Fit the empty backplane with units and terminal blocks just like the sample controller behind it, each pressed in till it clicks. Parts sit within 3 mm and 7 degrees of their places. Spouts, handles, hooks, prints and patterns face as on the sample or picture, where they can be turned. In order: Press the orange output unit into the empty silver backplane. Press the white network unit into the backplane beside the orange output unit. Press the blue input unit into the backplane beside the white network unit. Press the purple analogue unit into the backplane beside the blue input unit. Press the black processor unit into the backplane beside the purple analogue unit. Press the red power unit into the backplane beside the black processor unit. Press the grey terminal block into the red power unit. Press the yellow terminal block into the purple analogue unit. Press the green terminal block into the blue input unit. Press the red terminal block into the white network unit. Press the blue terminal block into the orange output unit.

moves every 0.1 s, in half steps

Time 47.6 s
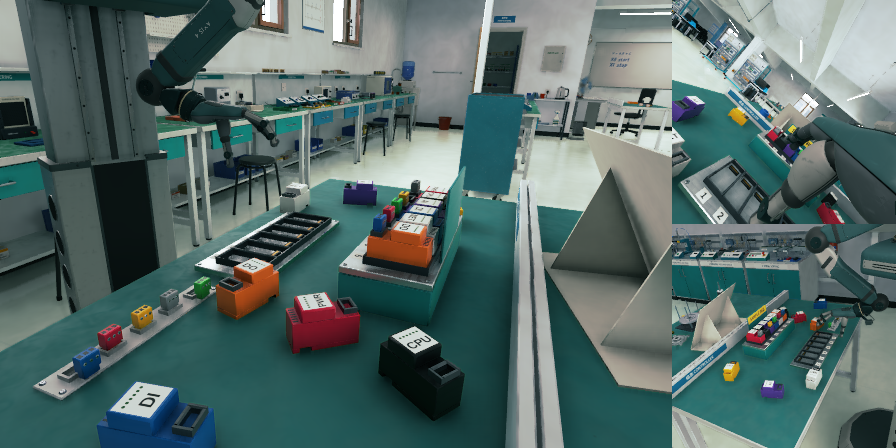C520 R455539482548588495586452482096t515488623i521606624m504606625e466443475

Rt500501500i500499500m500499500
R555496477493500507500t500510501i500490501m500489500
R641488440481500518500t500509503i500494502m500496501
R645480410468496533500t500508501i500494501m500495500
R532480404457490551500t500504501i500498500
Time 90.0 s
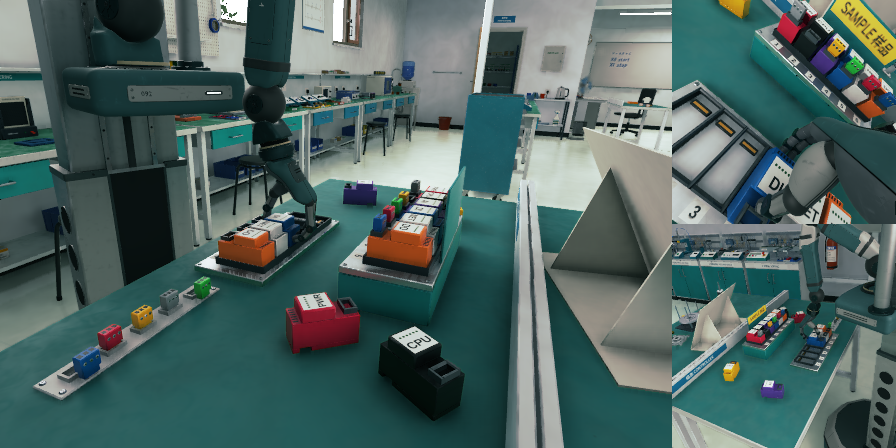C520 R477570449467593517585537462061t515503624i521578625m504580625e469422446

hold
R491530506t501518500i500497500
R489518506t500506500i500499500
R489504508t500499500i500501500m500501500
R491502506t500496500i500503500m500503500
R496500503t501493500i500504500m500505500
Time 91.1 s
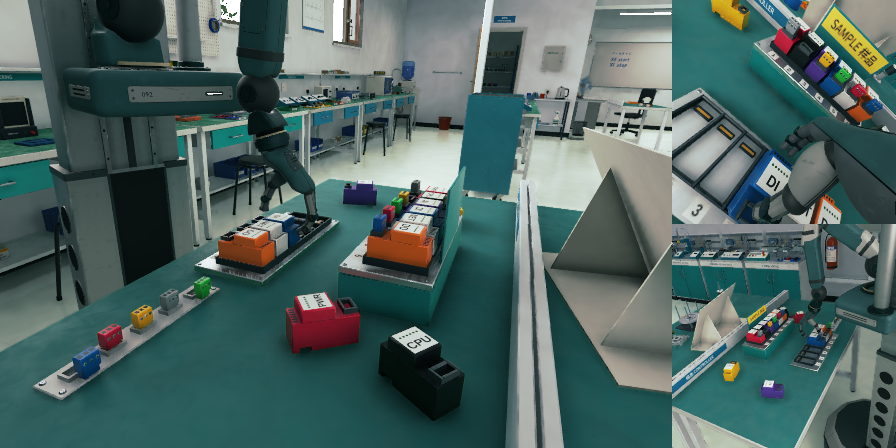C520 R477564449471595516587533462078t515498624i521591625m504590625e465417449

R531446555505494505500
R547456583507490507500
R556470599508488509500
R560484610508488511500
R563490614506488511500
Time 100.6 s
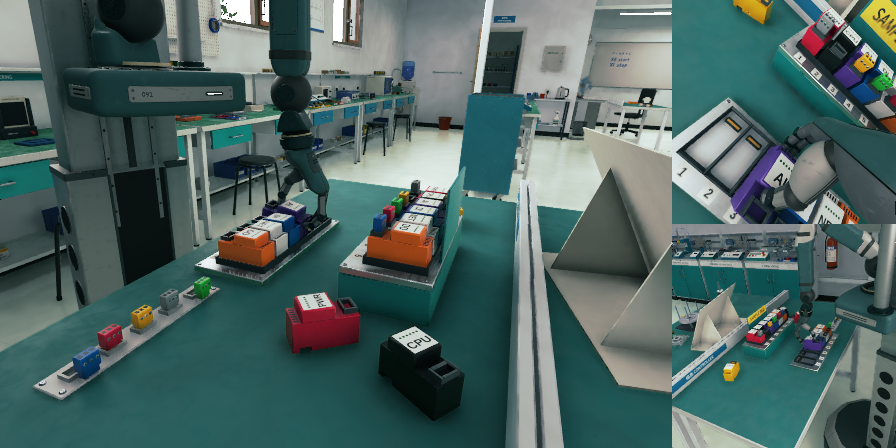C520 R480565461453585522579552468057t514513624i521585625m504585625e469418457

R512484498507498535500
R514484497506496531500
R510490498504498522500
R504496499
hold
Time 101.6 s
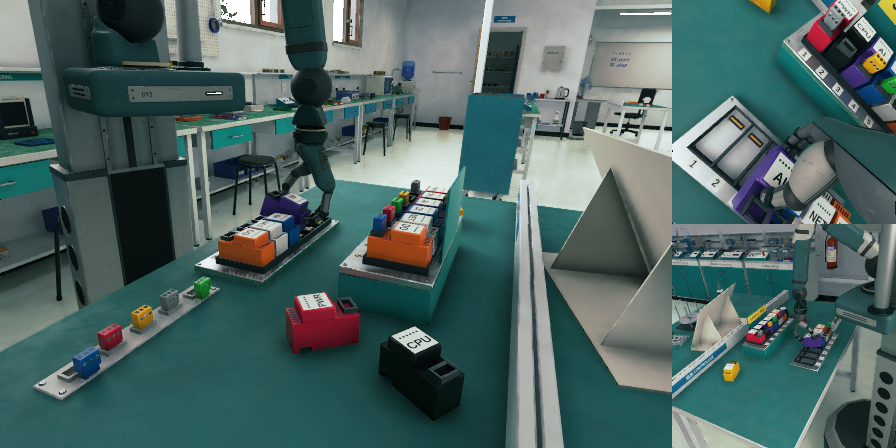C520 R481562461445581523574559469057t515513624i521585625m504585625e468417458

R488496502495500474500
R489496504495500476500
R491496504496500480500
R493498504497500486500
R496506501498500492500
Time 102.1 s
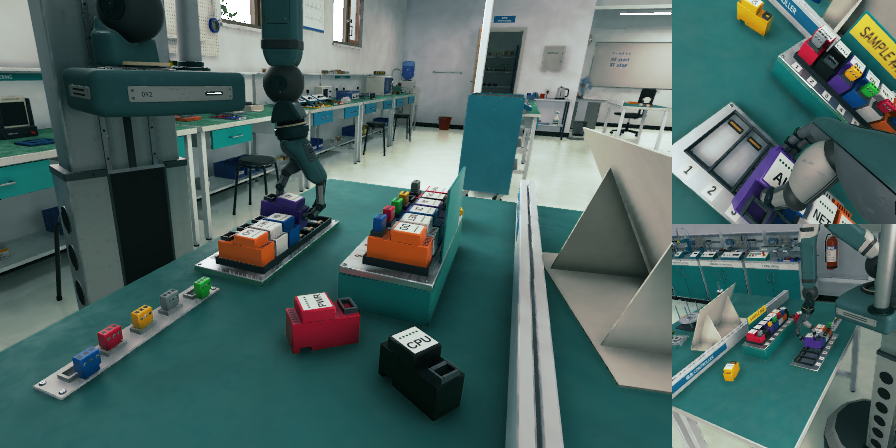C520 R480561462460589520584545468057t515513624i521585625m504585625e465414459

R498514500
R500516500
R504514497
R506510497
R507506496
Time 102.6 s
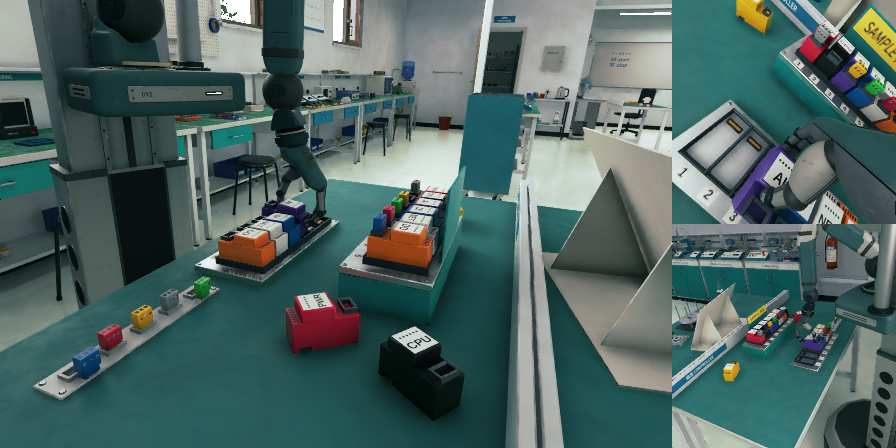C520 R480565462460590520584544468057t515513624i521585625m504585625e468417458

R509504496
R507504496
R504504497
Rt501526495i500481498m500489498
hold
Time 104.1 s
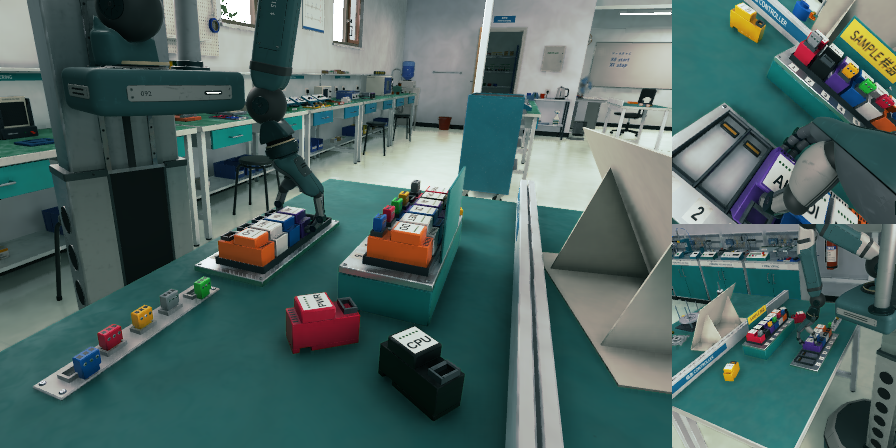C520 R481570461474595519588531465057t514508624i522580625m504580624e473424457

hold
Rt502519499
R492526502
R492524502t502514500i500496500m500499501
R492512502t500505500i500499500m500499500
R492500500t500499500i500501500m500501500
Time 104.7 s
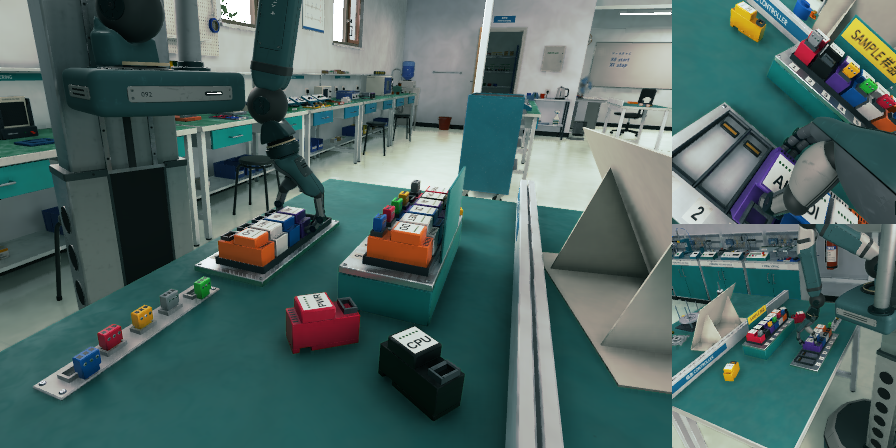C520 R481570461474595519588531465057t514508623i521581625m504581624e473423457

R496496499t500496500i500503500m500503500
R500494498t499494500i500505500m500505500
R502490498t500492501i500509500m500508501
R502482500t500491501i500507500
R502468500
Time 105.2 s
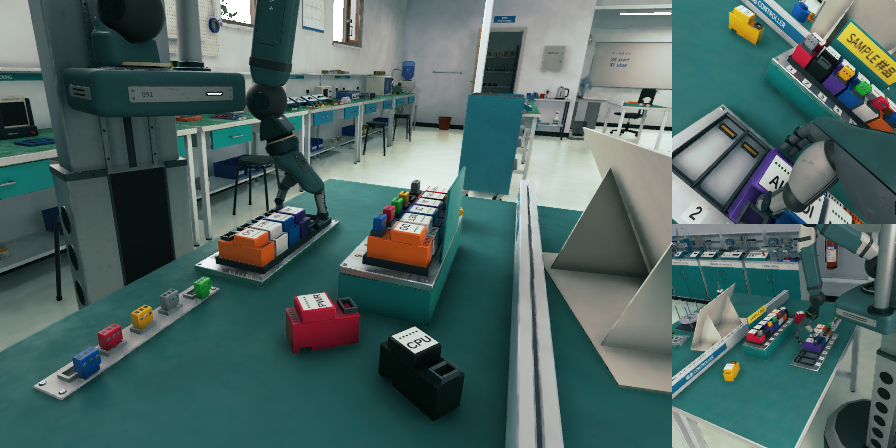C520 R481567461475595519589531465072t515503625i521590625m504589625e471422457

R502452500t500487499i500505500m500505500
R505430493498494502500t500496499i500505500m500506500
R509408482495486505500t500499500
R519400460487470509500t500503500m500502500
R528406437482454512500
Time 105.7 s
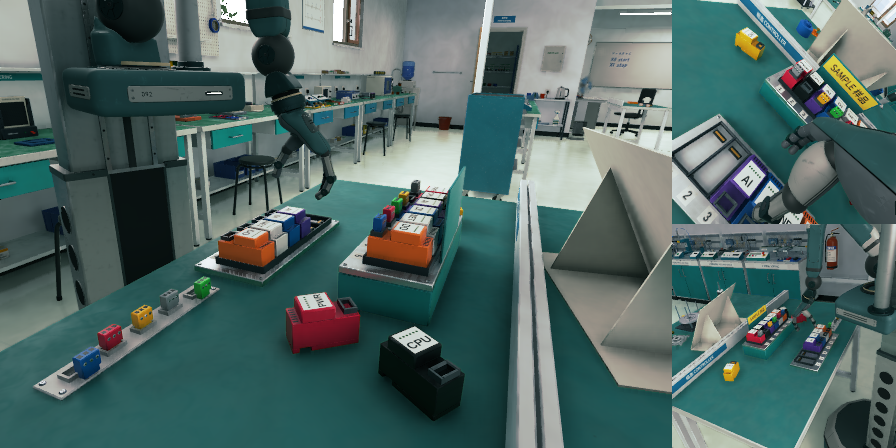C520 R484547455469595509592532476082t515498624i521595625m504595625e454404458

R540424415478440514500
R545442399477430519500
R546462391478424521500
R545476385480420520500
R544488383481416520500
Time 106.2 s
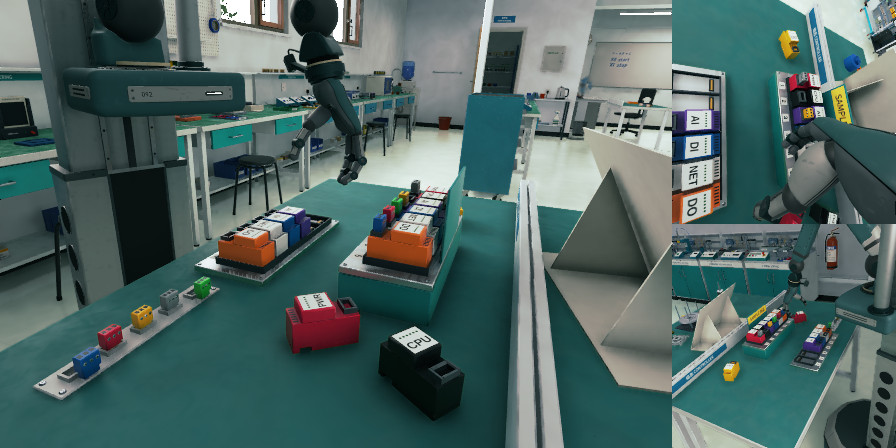C520 R494535431462588472587545522081t515499624i521595625m504595625e446400452

R544494381485414519500
R544498379487414519500
R542500380489416516500
R541504378491414516500
R539506378495414515500
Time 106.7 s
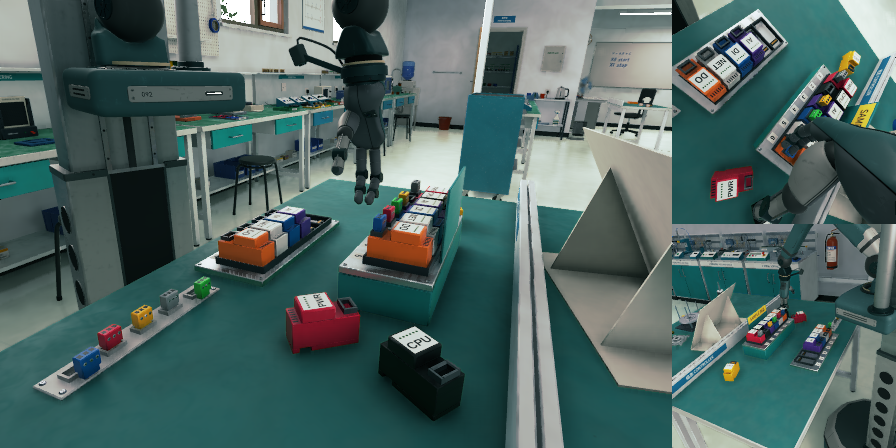C520 R507534396485578439536561570081t515499624i521595625m504595625e454410440

R539512378497414515500
R539518378498414513500
R540528380500416510500
R538540384502420510500
R533562398504428507500
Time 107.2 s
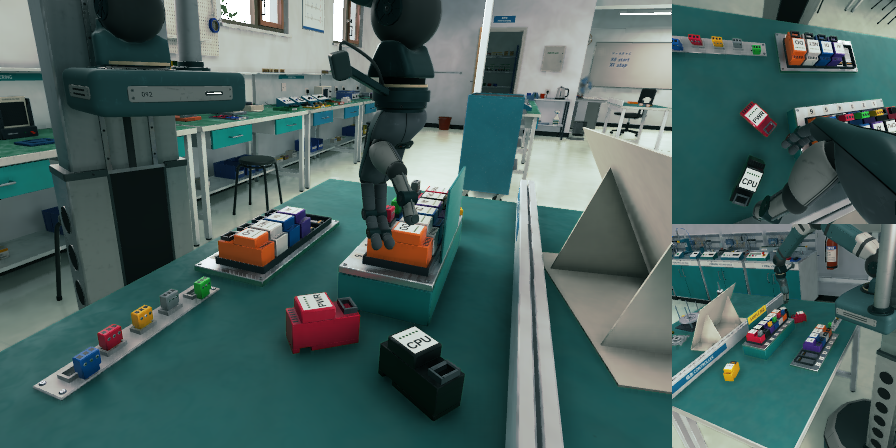C520 R518541366521579443473561574081t515499624i521595625m504595625e461429424

R528580415503440504500
R518580448500460502500
R509566474500480500500
R505538493
R502514500
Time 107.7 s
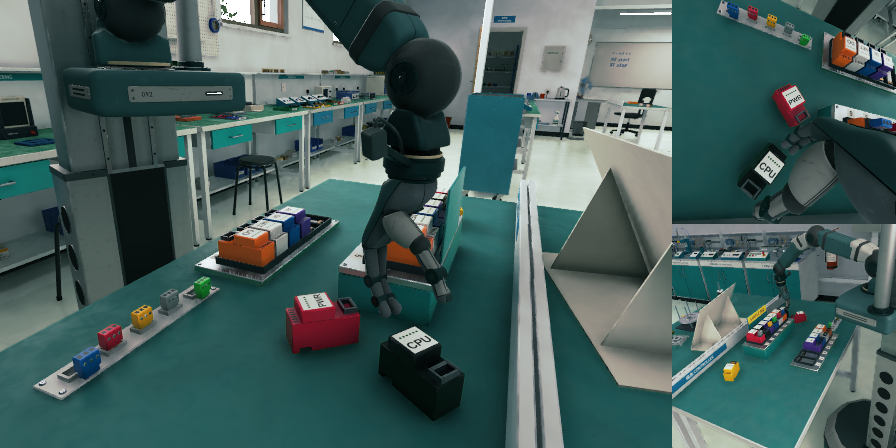C520 R522556356533580451455559567081t515499624i521595625m504595625e465449415

hold
hold
R500520502
R502542502498500498500
R502564502
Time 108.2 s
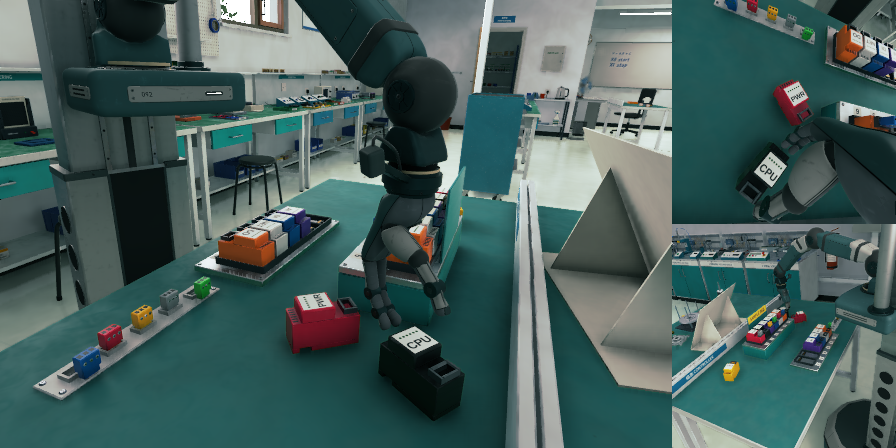C520 R522562356534580450455560566081t515499624i521595625m504595625e466452414

R500572502
R500564500500500500500
R500546500t500506500i500494500m500495500
R500524500
R500510500t500506500i500494500m500495500
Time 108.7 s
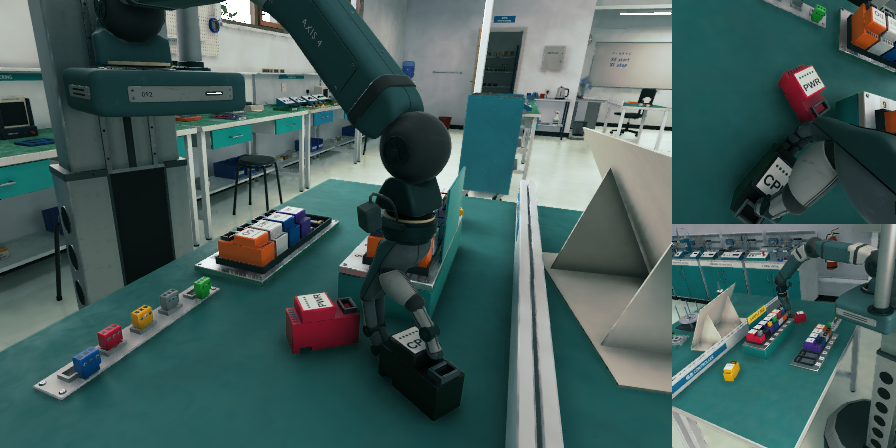C520 R523574356534580450456560566074t515502624i521590625m504591625e467462413

Rt500501500i500499500m500495500
R498504500t500507501i500496500m500499500
Rt501518500i500490500m500496500
Rt501529499i499484500m500493500
Rt502532498i499483500m500492500
Rt502532497i499482499m500491499
Rt502531497
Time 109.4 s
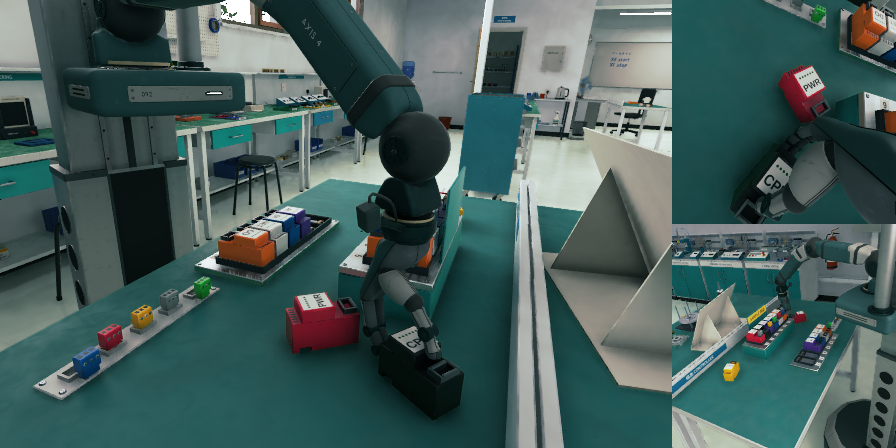C520 R522574356534580450455560566070t515504624i521588625m504589625e467462413

hold
R500500500
R500480502
R499450504500502500500
R496414513500508500500
R492394524500514500500
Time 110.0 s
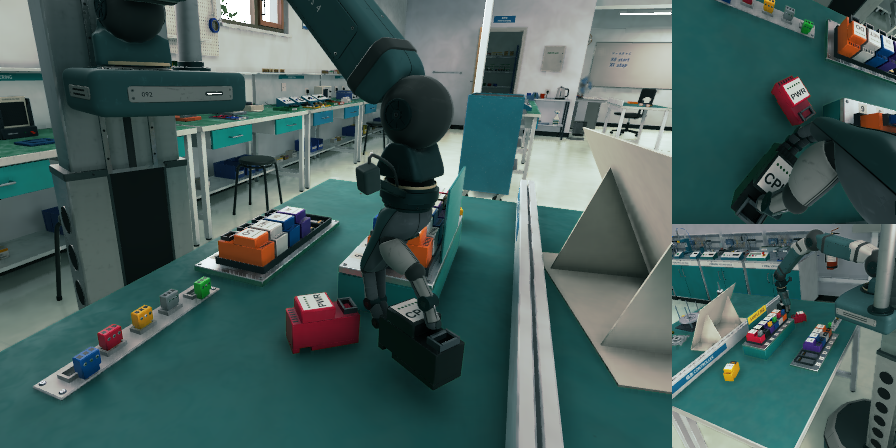C520 R522562358532580449458560568069t515505624i521589625m504590625e467454414

R489388539500524500500t501528497i500480499m501489499
R486394554500534502500
R482406573502546502500
R477420588503554504500
R473438599503562504500
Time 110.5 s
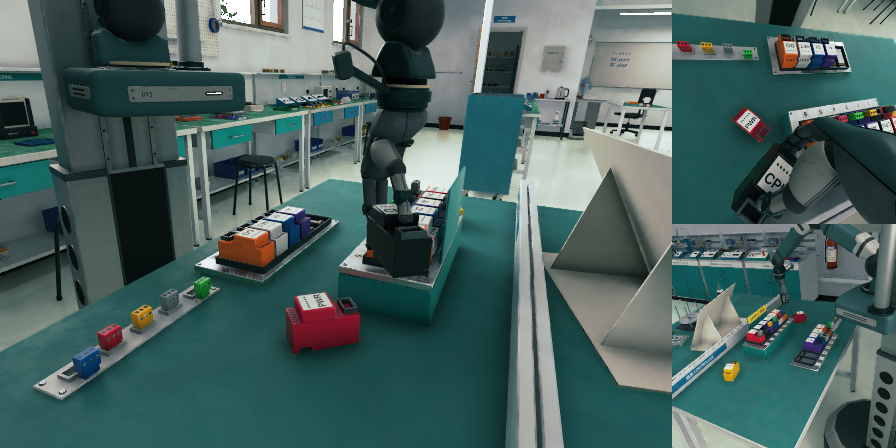C520 R517538375511580441484560579069t515505624i521589625m504590625e462428425

R472454607501568504500
R471468612501572504500
R469480614501572506500
R467490612501574506500
R467496612499574506500
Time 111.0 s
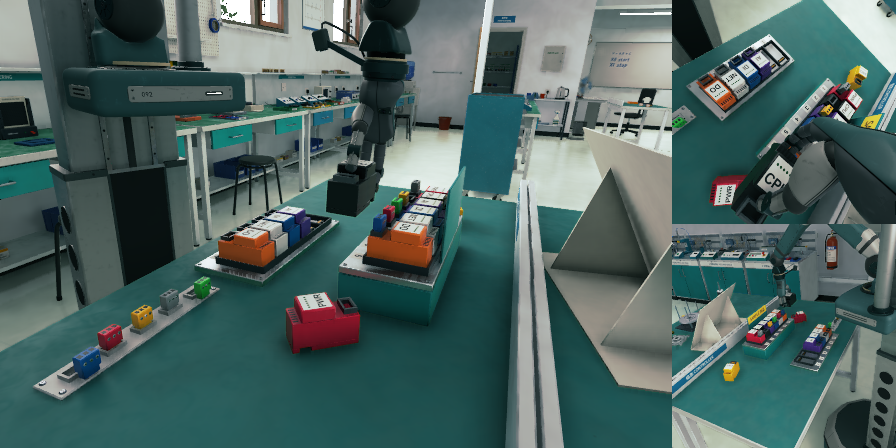C520 R507532404472580447532560573069t515505624i521589625m504590625e459414439

R467498612499574504500
R467500612497574505500
R467500611497574505500
R466502609497574507500
R464500607497574505500
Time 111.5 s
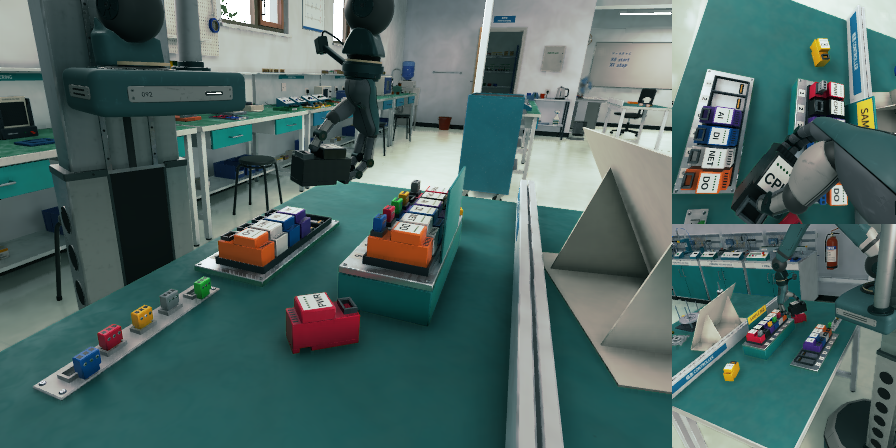C520 R498532434442577474567564539069t515505624i521589625m504590625e456407451

R464500607495572505500
R462500607495574505500
R462504605493574505500
R463514603493572504500
R464528599493568504500
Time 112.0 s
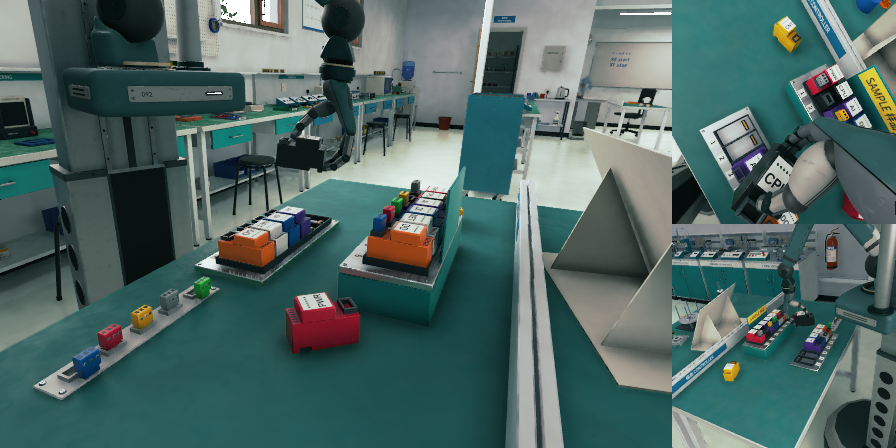C520 R488534463434574510574567489069t515505624i521589625m504590625e452402462

R471558579494556503500
R480588553494540503500
R489608527498522500500
R497612507
R498596498
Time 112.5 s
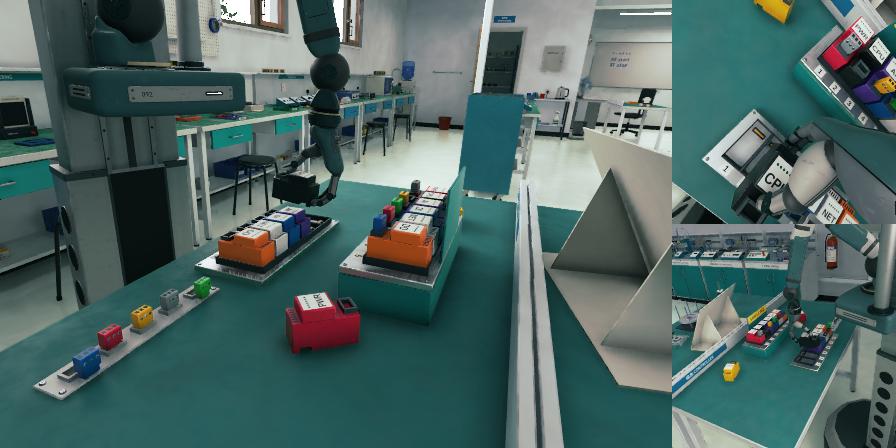C520 R485557473437574524567567469069t515505624i521589625m504590625e466414467

R500570498
R500536500
R500512500
hold
R500498500500500500500
hold
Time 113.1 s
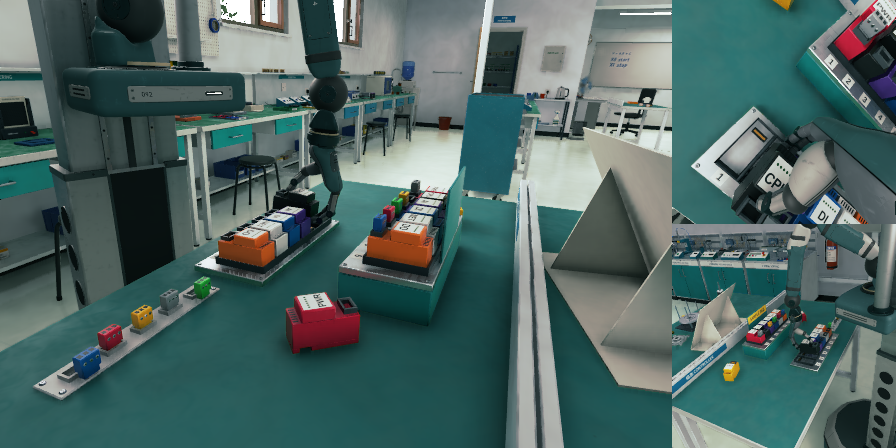C520 R485564473437574524567567469069t515505624i521589625m504590625e472421467

R500500500
R500504498500500498500
R499508496499502496500
R499512496
R502512498
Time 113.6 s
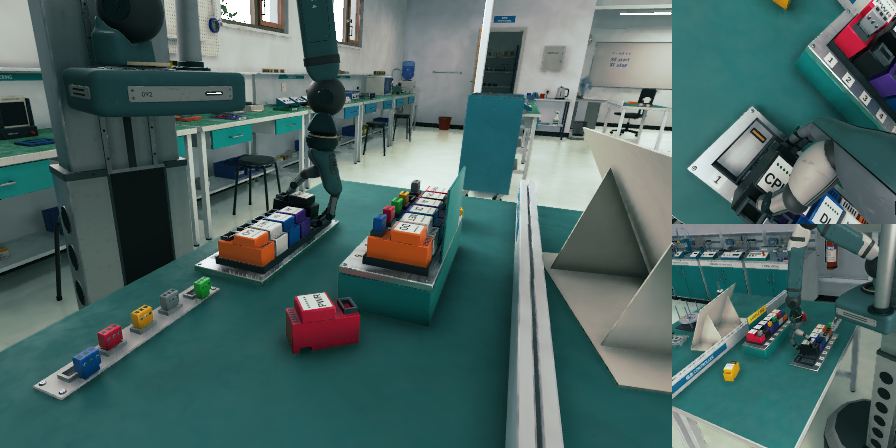C520 R485566473439575524568566468069t515505624i521589625m504590625e473422467

R506510497
R507506496
R507502496t503528498m499489499
R507500496
hold
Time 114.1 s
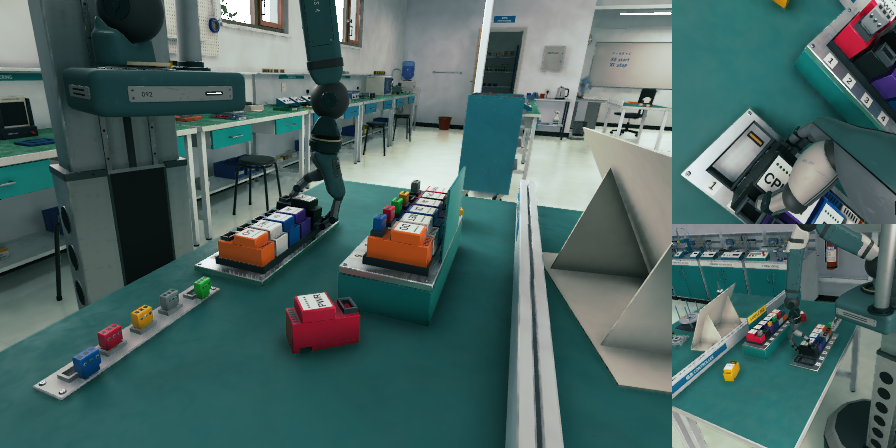C520 R486567472439575524568566469069t516505624i521589625m503590625e474424466

hold
hold
R496502499499502486500t501525498i500482499m501491499
R489502496499504474500t500522498i500484499
R483502495498506468500t500521499i500486500m500493499
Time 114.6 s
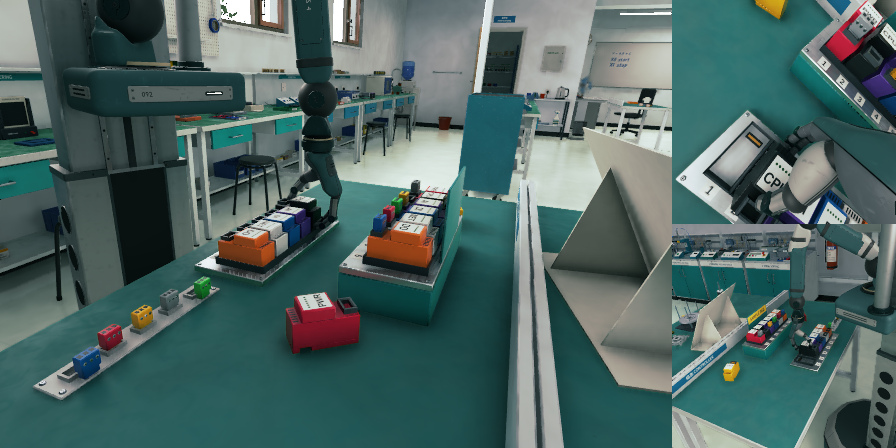C520 R485568472448582525575557467069t516505624i522588625m504590625e473422466

R485504495498506468500t500519499i499487500
R491504498499506465500t501518499
R498504500499506465500t501517499i499488499
R500510502500506469500i499490500m500495500
R500516502500504478500t500516499i500488499m500493499
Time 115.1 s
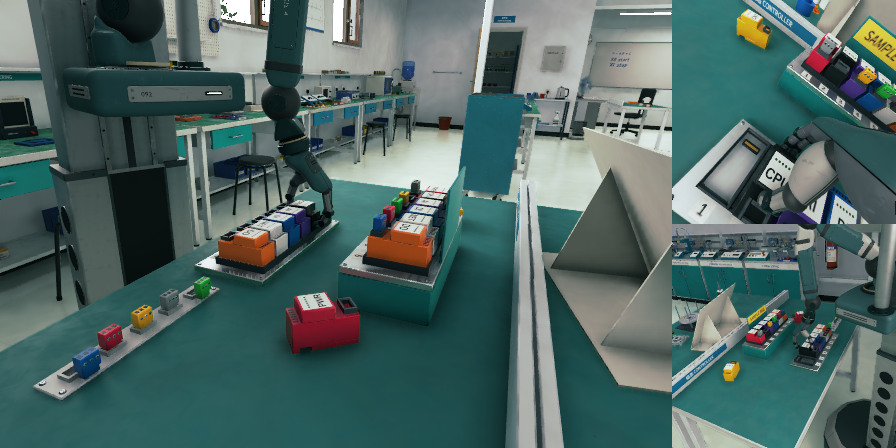C520 R485570472474593526586534463060t516510624i521584626m503585625e473423466

R500522500500502488500t500516499
R500526500m501495500
Ri500492499
R496526499
hold
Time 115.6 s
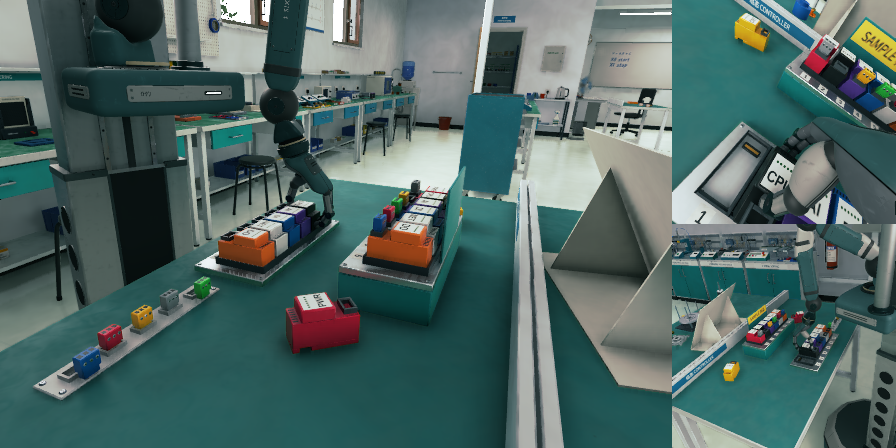C520 R486570472475593527586534462059t513508623i520580625m504582625e474424466

R495524497499498494500
R495522497t502513500i500495500m500498500
R494510499t501504500i500498500m500499500
R494496501t500499500i500501500m500501500
R498492500t500496500i500503500m500503500
R502492498t500493500i500504500m500504500
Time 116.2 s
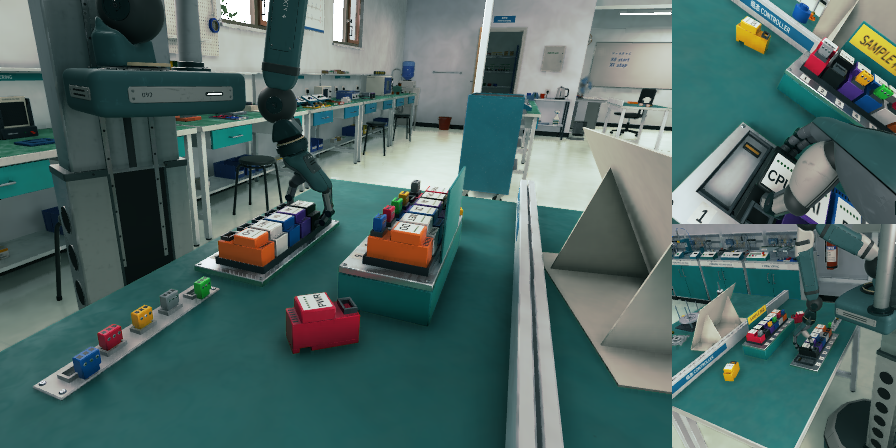C520 R486569473477594526587532463060t512509623i520583625m504584625e474423466

R504488497t502491501i501508500m500506500
R504480497t503491501i501506500
R502468500t503492501
R502458500t502499500
R506448499t500503500m501500500
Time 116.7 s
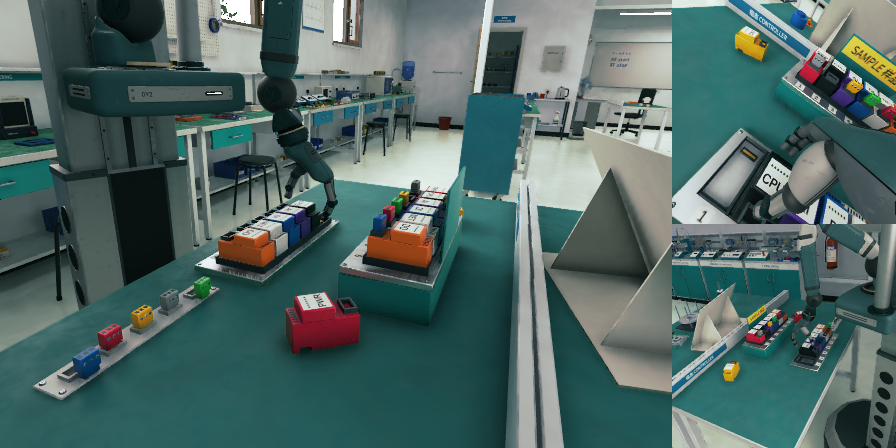C520 R486563472478594526587531463076t515499624i521590625m503590625e469417466

R510442498t500505500
R508460500
R502484502
hold
hold
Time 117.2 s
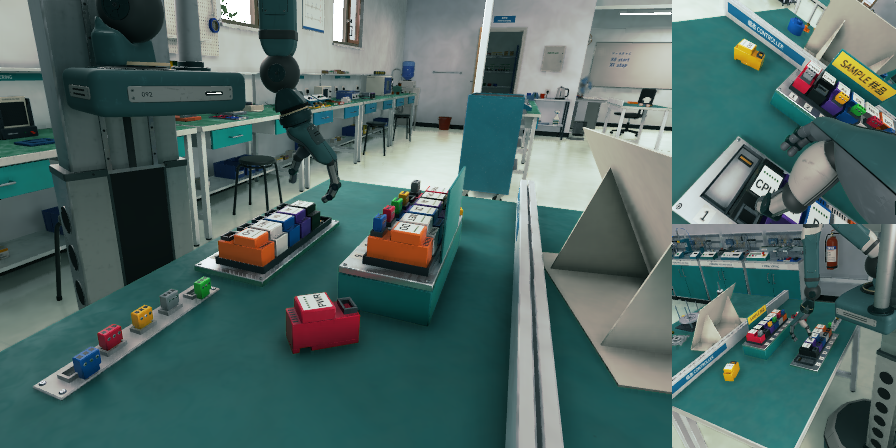C520 R488555472478594526587531463071t515504624i521590625m504590625e462410467

B496500500
B484500500
B468500500
B454500500
B446500501
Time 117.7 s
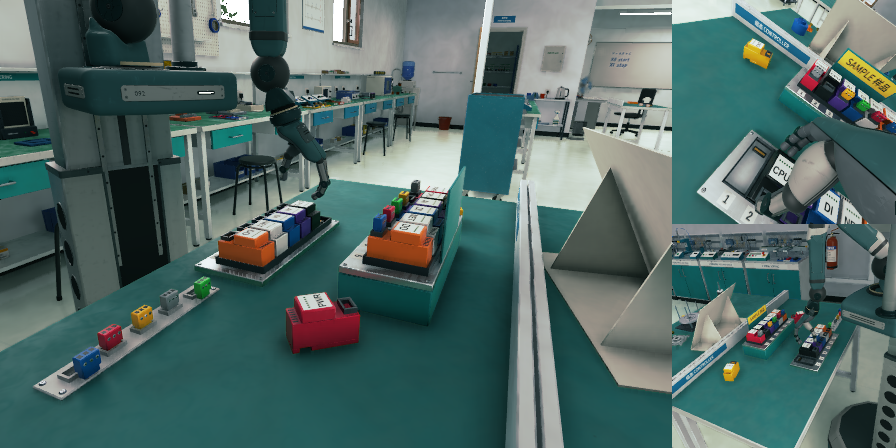C520 R480555480477594526587531463071t515504624i521590625m504590625e454410474

B444500501
B450500500
B461500500
B476500500
hold
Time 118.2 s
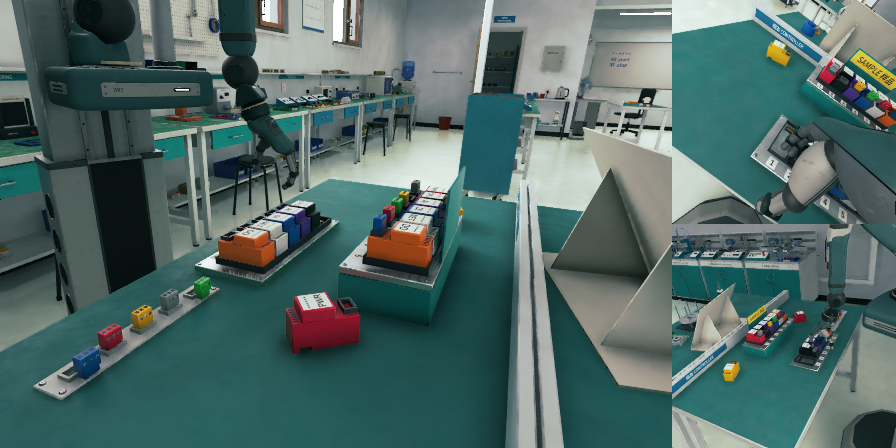C520 R463555496478594526587531463071t515504624i521590625m504590625e438410490

hold
hold
R500500500
hold
hold
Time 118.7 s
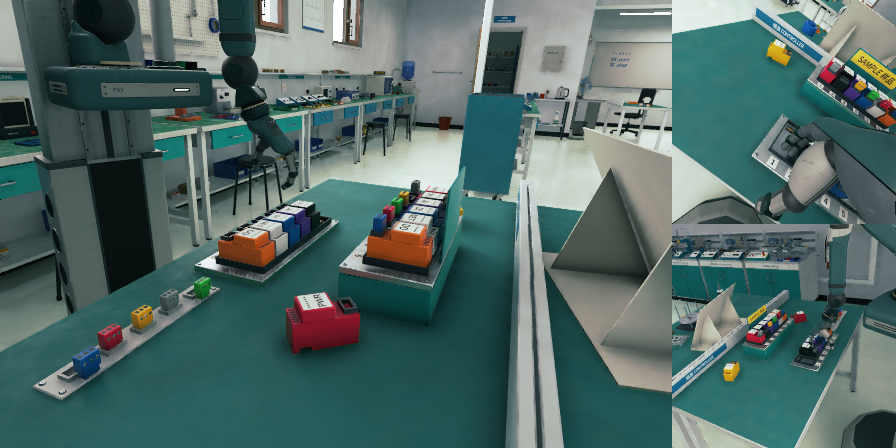C520 R464555496478594526587531463071t515504624i521590625m504590625e438410490

hold
R506492476502512502500t500495500i500505500m500505500
R510484449503526504500
R518484415507544505500
R521488390509556506500t500498500
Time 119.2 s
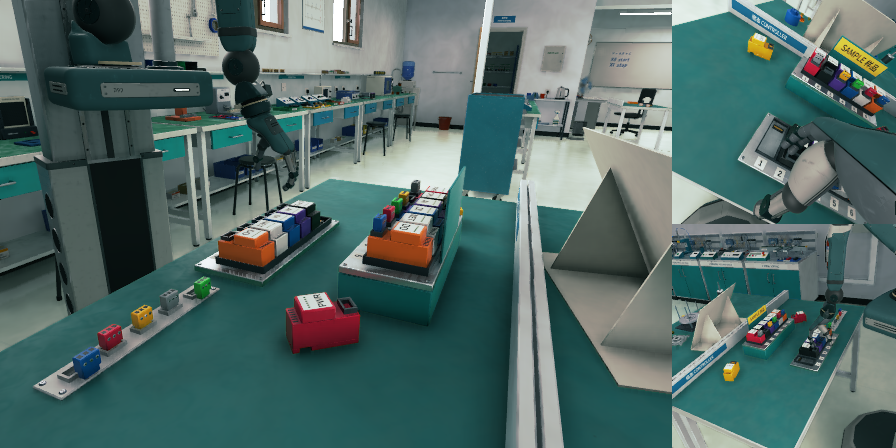C520 R466553487481593532579534449080t515500624i521594625m504594625e436408485

R524494375510564508500
R525496369512566508500
R523498367511566506500
R521498367511566506500
R521500367513568506500
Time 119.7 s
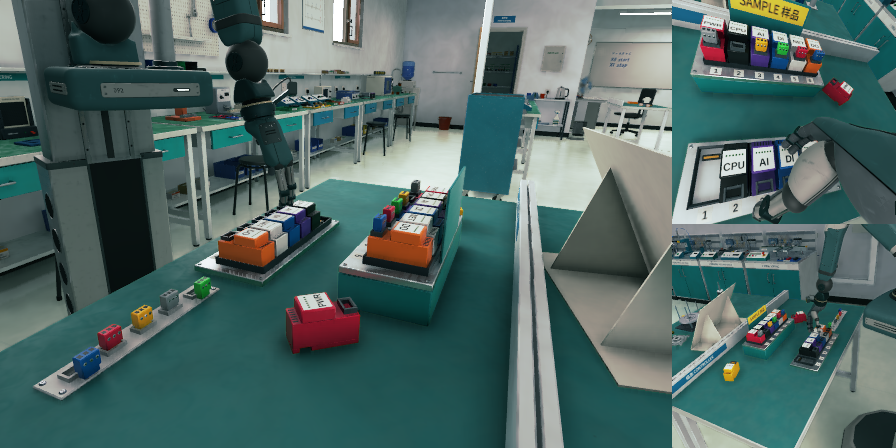C520 R473552457498588548537545419081t515498624i521595625m504595625e433410467

R521502369513568504500
R522502371511568504500
R522502371511568504500
R522502373511568502500
R522502375511566502500
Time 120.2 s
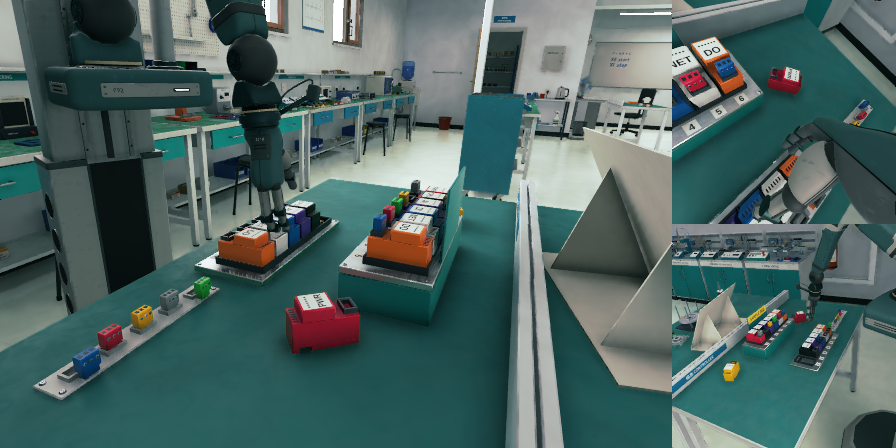C520 R480552425526582550484555418081t515498624i521595625m504595625e431418452

R523502377511566502500
R523502377511568504500
R523504379511568504500
R524506381509566502500
R524508385507566503500
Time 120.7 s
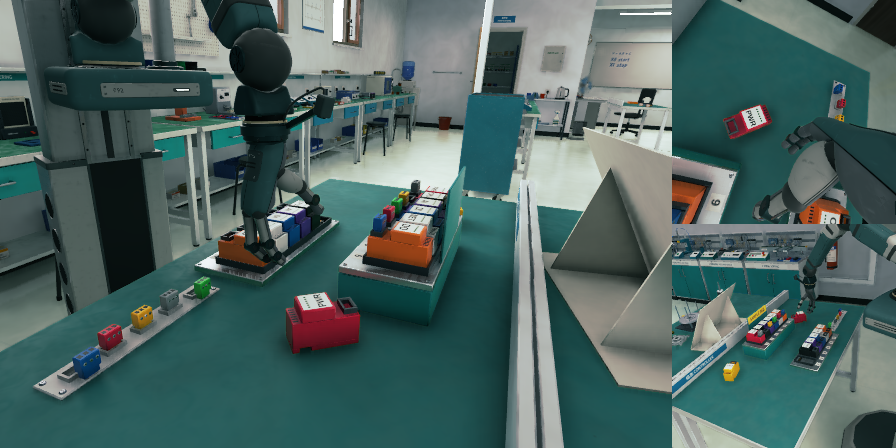C520 R487552393549580535440560447081t515498624i521595625m504595625e432432439

R523512391507562505500
R520516417505548503500
R513520442502534502500
R507512472500518500500
hold
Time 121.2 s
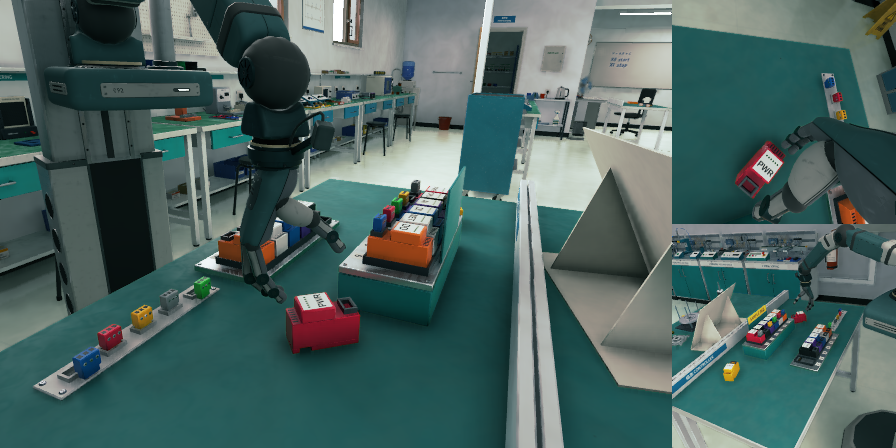C520 R491556374557580518424560476081t515498624i521595625m504595625e434449431

hold
hold
R502520500
R502542500
R500564500
